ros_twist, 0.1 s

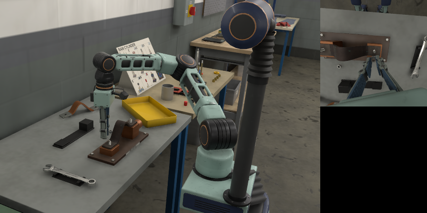R 465 27 95, -1 0 -100, -27 96 0, 16. Base. Camera -143 1113 704, 31 -88 -37, -93 -36 7

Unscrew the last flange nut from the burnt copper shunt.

twist: {linear: {x: 0.177, y: -0.011, z: -0.092}, angular: {x: 0.01, y: 0.00, z: -0.71}}
gripper: {position: 0.009}
cmd_vel: {linear: {x: 0.000, y: 0.000}, angular: {z: 0.00}}
